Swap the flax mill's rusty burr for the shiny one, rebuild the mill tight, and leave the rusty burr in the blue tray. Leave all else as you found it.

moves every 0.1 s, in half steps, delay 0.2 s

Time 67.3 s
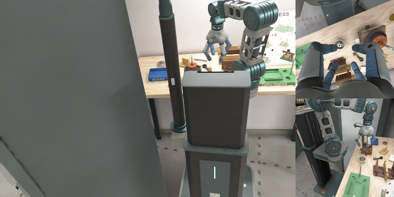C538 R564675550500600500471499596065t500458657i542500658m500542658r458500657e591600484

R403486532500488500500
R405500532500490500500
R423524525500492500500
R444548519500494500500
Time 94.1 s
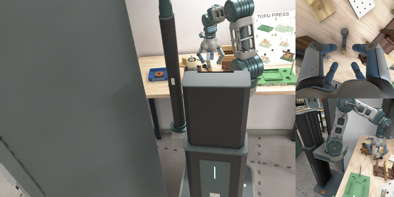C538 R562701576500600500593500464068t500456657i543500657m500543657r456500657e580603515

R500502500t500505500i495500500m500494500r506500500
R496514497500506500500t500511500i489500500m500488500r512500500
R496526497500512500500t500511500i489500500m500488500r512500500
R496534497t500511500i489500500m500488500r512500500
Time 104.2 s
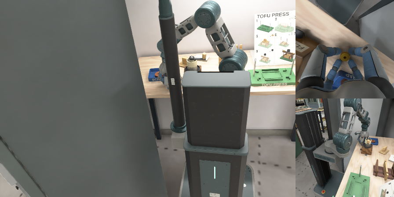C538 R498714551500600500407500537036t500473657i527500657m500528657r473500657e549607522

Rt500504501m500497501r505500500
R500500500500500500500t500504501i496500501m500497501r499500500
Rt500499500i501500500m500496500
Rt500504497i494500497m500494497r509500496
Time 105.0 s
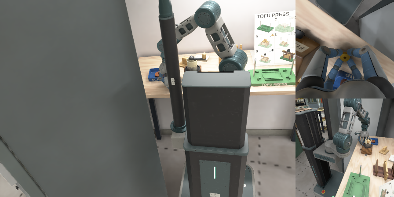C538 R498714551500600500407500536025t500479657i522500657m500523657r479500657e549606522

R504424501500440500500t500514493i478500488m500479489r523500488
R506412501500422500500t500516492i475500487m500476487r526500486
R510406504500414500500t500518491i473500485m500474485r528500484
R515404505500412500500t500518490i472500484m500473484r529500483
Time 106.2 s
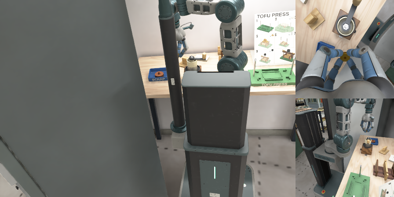C538 R514667555499600500460500408023t500480656i521500656m500522657r479500657e571599510

R566516516500434498500
R539526511500458500500
R513528504500482500500
R500520500
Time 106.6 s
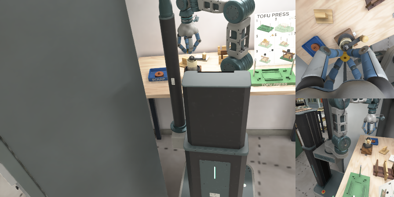C538 R531667559500600500517500401023t500480656i521500656m500522657r479500657e578599505

hold
hold
hold
hold
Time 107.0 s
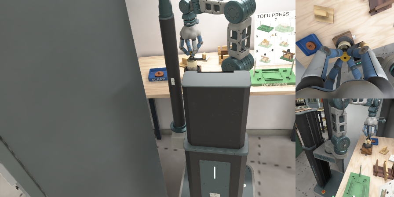C538 R533671560500600500525500403023t500480656i521500656m500522657r479500657e579599505

R500502502
R500508502
R500514502t500517491m501473484
R500516500m501473484
R500516500m501473484
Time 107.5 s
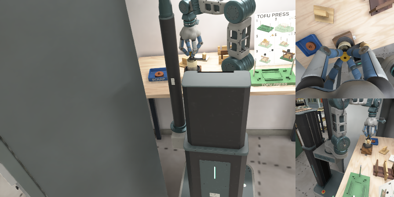C538 R532672560500600500525500403023t500480656i521500656m500522657r479500657e579599505

R500510500m501473484
Rm501473484
Rm502473484
Rm502473484
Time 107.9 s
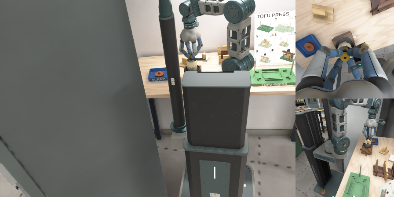C538 R532674560500600500525500403023t500480656i521500656m500522656r479500657e578599505

Rm502473484
Rm502473484
R500502500500504500500m502473484
R500502500500526500500m502473484
R500502500500554500500m502473484
R500502500500582500500m502473484
R500502500500598500500m502473484
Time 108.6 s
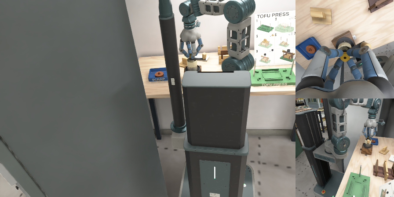C538 R532675560500600500512500401023t500480656i521500656m500522656r479500657e578599505

R500502500500604500500m502473483
R500502500500606498500m502473483
R498502500500606498500m502473484
R498502500500606500500m502473484r529499483
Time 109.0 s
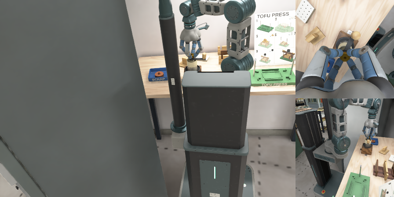C538 R533675560500600500444500417023t500480656i521500656m500522656r479500657e578599505

R498502502500604502500m502473484r528499483
R498502502500604500500m502473484r528499483
R498502502500606500500i472499483m502473484r528499483
R498502502500606500500i472499483m502473484r528499483
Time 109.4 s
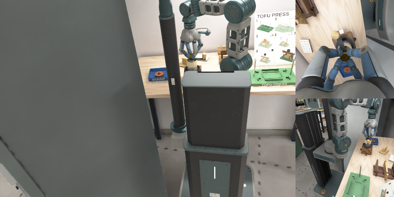C538 R533675560500600500402500480023t500480656i521500657m500522656r480500657e578599505

R498502502500604502500i472499483m502473484r528499483
R498502502500604502500i472499483m503473484r528499483
R498502502500606500500i472499483m503473484r528499483
R497502504500606500500i472499483m503473484r528499483e503502507
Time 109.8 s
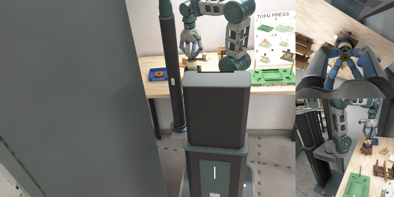C538 R533675560500600500416500554023t500480656i521500656m500522656r480500657e578599505

R497502504500606500500i472499483m503473484r528499483
R500502502502606502500i472499484m503474485r528499483
R497502504500604502500i472499483m503474484r528499483
R500502502500604502500i472499484m503474485r529499484
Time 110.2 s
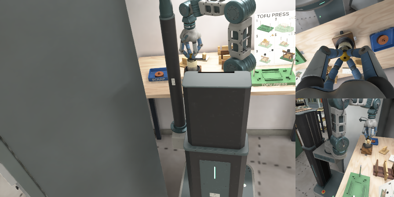C538 R533675560500600500479500598023t500480656i521500656m500521656r479500657e578599505

R499502504500606500500i472499484m503474485r529499483
R499502504500606500500i472499483m503474484r528499483
R500502502502606500500i472499484m503474485r529499483
R500502502502606500500i472499484m503474485r529499483
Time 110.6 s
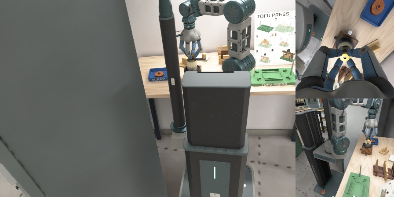C538 R532675560501600500553500585023t500480656i521500656m500521656r479500657e578599505

R499502504500606500500i472499483m503474485r529499483
R500502502500604502500t501517491i472498483m503474485r529498483
R500502502502604500500t501517491i472498483m503474485r529498483
R500502502502604500500t501517491i472498483m503474485r529498483
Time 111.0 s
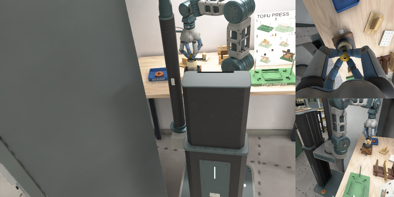C538 R532675560500600500597500523023t500480656i521500656m500521656r479500657e578599505

R500502502500592500500t501517491i472498483m503474485r529498483
R502502502500572500500i472498483m503474484r529498483
R500502502500542500500i472498483m503474484r529498483
Ri472498483m503474485r529498483
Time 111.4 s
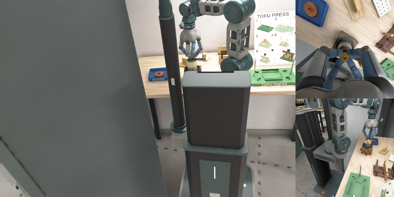C538 R532675560500600500589500455023t500480656i521500656m500522656r479500657e578599505

Ri472498483m503474485r528498483
Ri472498483m503474485r529498483
Rt500513494i478499488m502480489r522499488
Rt500504498i492499497m501493497r508499497
R502500500t500499500i501500500m500501500r499500500
Rt500497500i503500500m500503500r497500500
R500500500500494500500t500497500i504500500m500503500r497500500
R500500500500470500500
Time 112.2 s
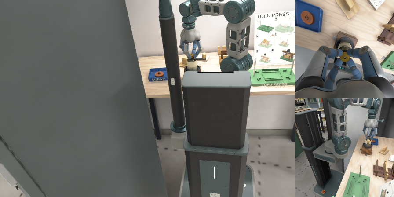C538 R532675560500600500583500444026t500478657i522500657m500523656r478500657e578599505

R500500500500442500500i501500500m500501500
R500500500500418500500t500498500i501500500r497500500
R500500500500402500500t500498500i501500500m500501500
R500500500500394500500t500498501i502500501m500502501
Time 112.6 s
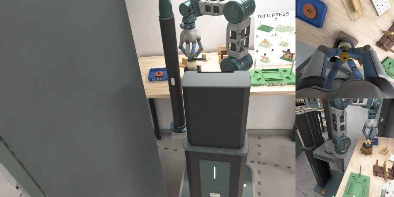C538 R533675560500600500593500463031t500476657i526500657m500526656r475500657e578599505

R500500500500392500500t500498501
R500500500500392500500
R500500500500392500500i501500500
R500500500500394500500m500501500
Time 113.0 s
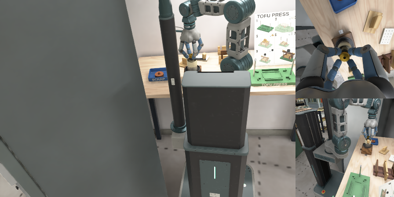C538 R533675560500600500593500537035t500473657i527500657m500527657r473500657e578599505

R500500500500394500500
R500500500500392500500
R500500500500392500500
R500500500500394500500
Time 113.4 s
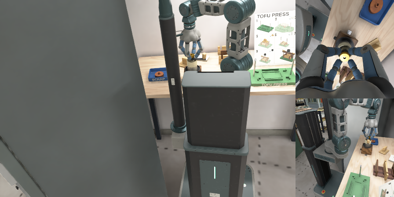C538 R533675560500600500539500592036t500472658i528500658m500528657r473500657e578599505

R500500500500394500500
R500500500500392500500
R500500500500392500500
R500500500500394500500
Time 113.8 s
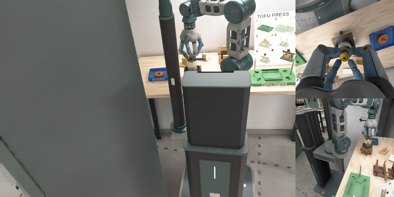C538 R533675560500600500462500593037t500472658i528500658m500528657r473500657e578599505

R500500500500394500500
R500500500500392498500
R500500500500392498500
R500500500500392500500
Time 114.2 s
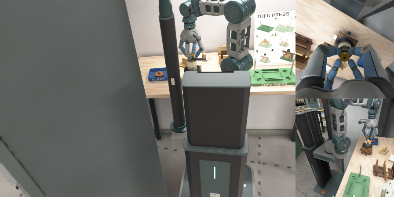C538 R532675560499600500408500538037t500472658i528500658m500528657r473500657e578599505

R500500500500394500500
R500500500500394500500
R498500500500392500500
R500500500500392500500
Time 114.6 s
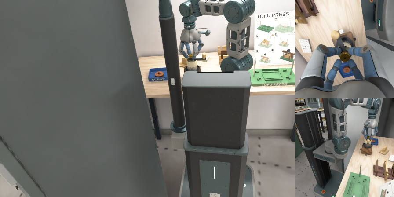C538 R533675560500600500408500461037t500472658i528500658m500528657r473500657e578599505

R502500498500392500500
R500500498502394500500
R500500500502396500500
R500498500500408500500
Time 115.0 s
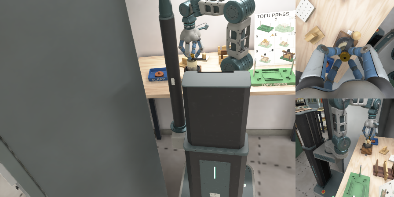C538 R533675560500600499464500407037t500472658i528500658m500528657r473500657e578599505

R500498500500426500500
R500500500500458500500
hold
hold
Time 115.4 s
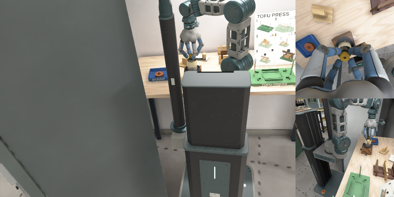C538 R532675560500600500530500405037t500472658i528500658m500528657r473500657e578599505

hold
R500500500500500500500t500505500i495500500m500495500r505500500
R502500502500504500500
R502500502500528500500t500505500i495500500r505500500
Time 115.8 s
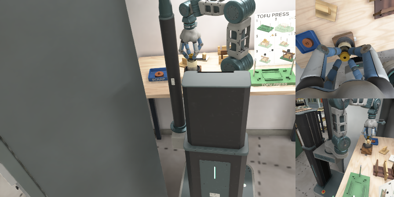C538 R532675560500600500536500407037t500473658i528500657m500528657r473500657e578599505

R500500500500556500500t500505500i495500500m500495500r505500500
R500500500500582500500t500505500i495500500m500499500r501500500
R500500500500600500500t500504498i495500498m500495498r506500497
R500500500500606500500t500510494i484500492m500483492r517500491
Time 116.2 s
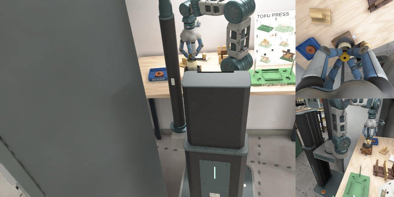C538 R533675560500600500508500400027t500478658i523500658m500524658r477500658e578599505

R500500500500608500500t500517490i474500485m500473485r528500485
R500500500500608500500t500519489i471500482m500470482r530500482
R498500500500608500500t500518490m500471483r529500483
R498498500500608500500
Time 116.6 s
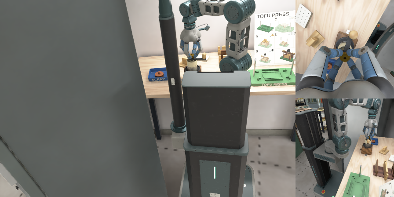C538 R533675560500600500436500423023t500480657i521500657m500522657r479500657e578599505

R498498500500606500500
R498498502500606500500
R500498502500608500500e503500505
R500498502500608500500
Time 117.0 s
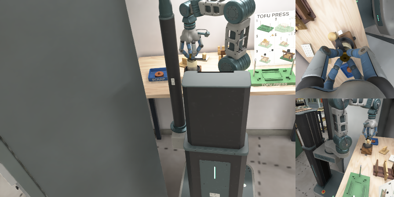C538 R533675560500600500400500492023t500480656i521500657m500522657r479500657e578599505

R500498502500608502500
R500498502500608500500
R500498502500608500500
R500498502500608500500
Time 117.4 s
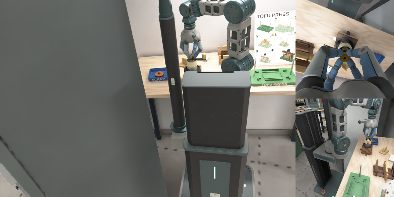C538 R533675560500600500424500565023t500480656i521500657m500522657r479500657e578599505

R500498502500608500500
R500498502500608500500
R500498502502608500500
R502498502502608500500
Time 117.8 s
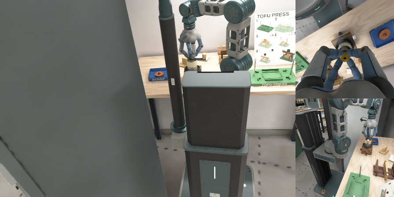C538 R532675560500600500494500600023t500480656i521500657m500522657r479500657e578599505

R502498502500608502500
R502498502500608502500
R502498502500608500500
R502498502500608500500
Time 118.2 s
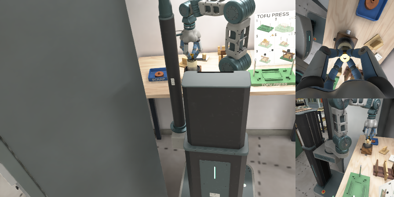C538 R532675560500600500567500575023t500480656i521500657m500522657r479500657e578599505

R502498502500608500500
R502498500500608500500e506500503
R502498500500604500500
R502498500502592500500
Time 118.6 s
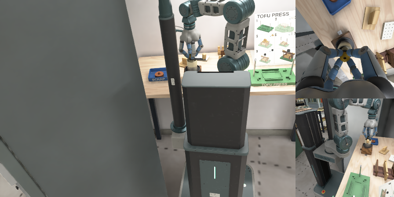C538 R532675560500600500600500505023t500480656i521500657m500522657r479500657e578599505

R502500500500574500500
R502498500500542500500
R502498500500516500500
hold
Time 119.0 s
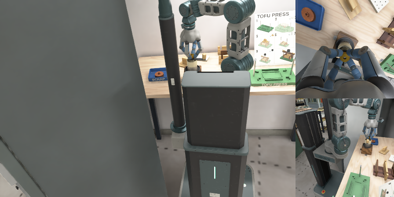C538 R532675560500600500585500447023t500480656i521500657m500522657r479500657e578599505

Rt500515493i475500485m500475486r525500486
Rt500512495i480500490m500480490r520500490
R502498500500498500500t500504498i493500497m500493497r507500497
Rt500499500i501500500m500501500r499500500
Rt500497500i503500500m500503500r497500500
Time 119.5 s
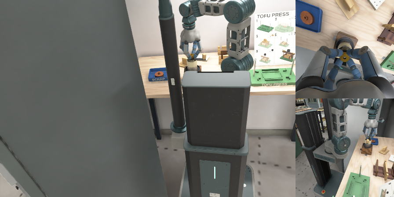C538 R532675560500600500583500444024t500479657i521500657m500522657r478500657e578599505

R500500500500496500500t500496500i504500500m500504500r496500500
R500500500500472500500r497500499
R500500500500442500500i503500500
R500500500500418500500t500498500i503500500
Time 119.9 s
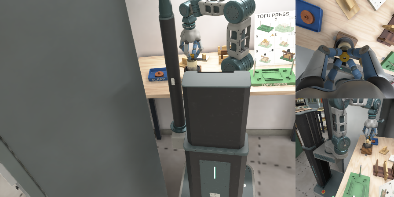C538 R533675560500600500585500447031t500475657i524500657m500525657r474500658e578599505

R500500500500402500500m500501500r499500500
R500500500500394500500t500498500m500501500
R500500500500392500500
R500500500500392500500
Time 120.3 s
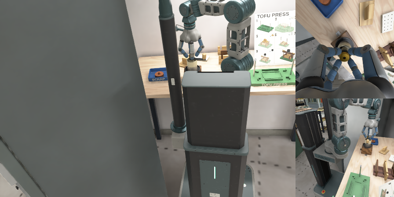C538 R533675560500600500600500507035t500473657i527500657m500527657r473500657e578599505

R500500500500394500500
R500500500500394500500
R500500500500392500500
R500500500500392500500
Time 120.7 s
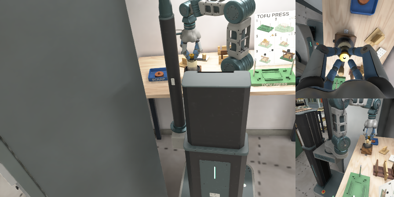C538 R533675560500600500565500576036t500472657i528500657m500527657r473500657e578599505

R500500500500394500500
R500500500500394500500
R500500500500392500500
R500500500500392500500
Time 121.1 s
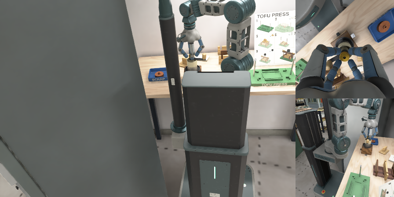C538 R533675560500600500491500600036t500472657i528500657m500527657r473500657e578599505

R500500500500394500500
R500500500500394498500
R500500500500392498500
R500500500500392500500
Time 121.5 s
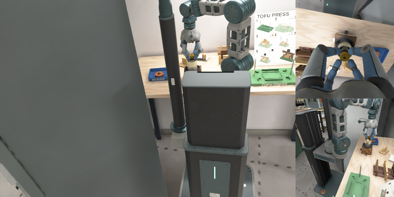C538 R533675560500600500423500564036t500472657i528500657m500527657r473500657e578599505

R500498500500394500500
R500498500500394500500
R498500498500392500500
R500502500500392500500
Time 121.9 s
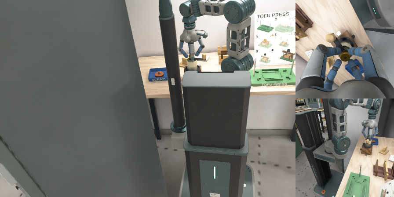C538 R533675560500600500400500490036t500472657i528500657m500527657r473500657e578599505

R500500500500392500500
R500500500500394500500
R500500500502394500500
R500500500502392500500
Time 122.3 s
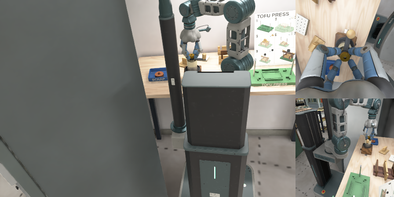C538 R532675560500600499437500422036t500472657i528500657m500527657r473500657e578599505

R500500500500396500500
R500500500500408500500
R500500500500426500500
R502498498500458500500
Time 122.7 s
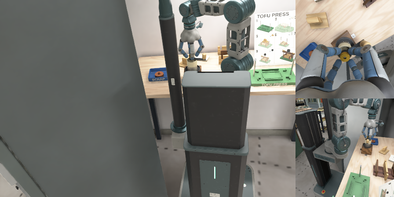C538 R532675560500600500509500400036t500472657i528500657m500527657r473500657e578599505

R500500500500486500500
R500500500
hold
Rt500504500i495500500m500495500r504500500
